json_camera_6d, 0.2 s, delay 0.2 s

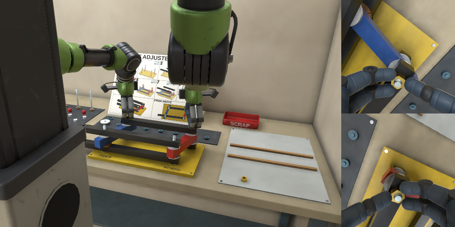R 73 45 962, 0 95 31, 23 30 -93, 10, tips 0 -16 130, 12 11 131, -12 11 131. L -158 14 1025, 0 95 31, -23 -30 93, 11, tips 0 16 130, 12 -11 131, -12 -11 131. Base. Camera 496, 2 -93 -38
{"right": {"position": [0.073, 0.045, 0.962], "rotation": [0.973, -0.066, 0.220, 0.230, 0.302, -0.925], "gripper": 0.010, "thumb": [0.000, -0.016, 0.130], "index": [0.012, 0.011, 0.131], "middle": [-0.012, 0.011, 0.131]}, "left": {"position": [-0.158, 0.014, 1.025], "rotation": [-0.973, 0.068, -0.222, -0.232, -0.301, 0.925], "gripper": 0.011, "thumb": [0.000, 0.016, 0.130], "index": [0.012, -0.011, 0.131], "middle": [-0.012, -0.011, 0.131]}, "base": [0.000, 0.000, 0.000]}

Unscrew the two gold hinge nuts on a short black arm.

{"right": {"position": [0.073, 0.045, 0.962], "rotation": [0.973, -0.066, 0.220, 0.230, 0.302, -0.925], "gripper": 0.000, "thumb": [0.000, -0.012, 0.127], "index": [0.012, 0.006, 0.129], "middle": [-0.012, 0.007, 0.129]}, "left": {"position": [-0.158, 0.015, 1.024], "rotation": [-0.973, 0.068, -0.222, -0.232, -0.302, 0.925], "gripper": 0.000, "thumb": [0.000, 0.007, 0.125], "index": [0.012, -0.008, 0.128], "middle": [-0.012, -0.007, 0.128]}, "base": [0.000, 0.000, 0.000]}
